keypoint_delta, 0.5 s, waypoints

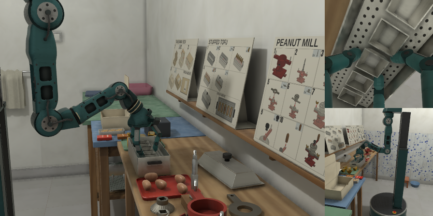R -69 401 1268, 10 99 2, -97 10 -22, 49, tips 0 -40 153, 26 15 151, -25 14 151. Base. Camera 1259, 0 19 98, 100 0 0

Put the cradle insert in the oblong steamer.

R500470500525497506475502494t500495499i514508502m486508502 B500500500
